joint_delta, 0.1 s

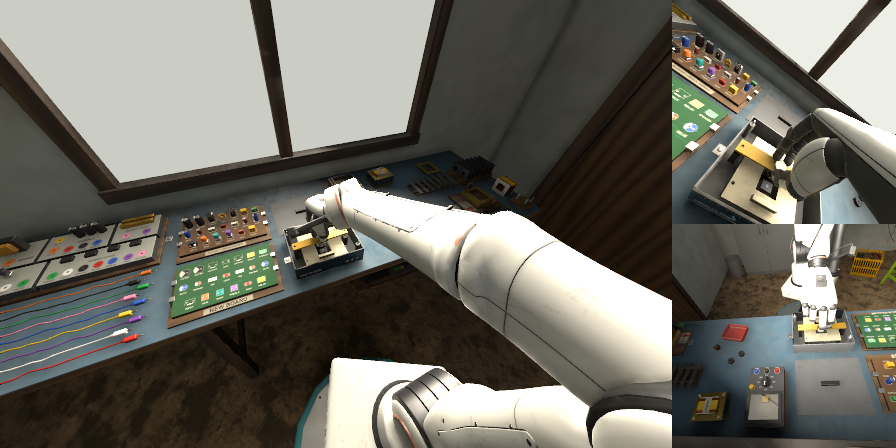R joints -29 -14 131 -14 24 5, 485 249 77, 8 3 -100, 90 42 8, 14, tips 21 49 177, 34 82 178, 8 86 178, -14 61 80, -31 59 73. Torso joints 338. Base. Head 4 45. Camera 21 163 606, 70 5 -71, 8 -100 0

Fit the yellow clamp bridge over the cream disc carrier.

R500500500500500500486t501514496i498494497m500492496r500500500l500500499 B500500500 E500500
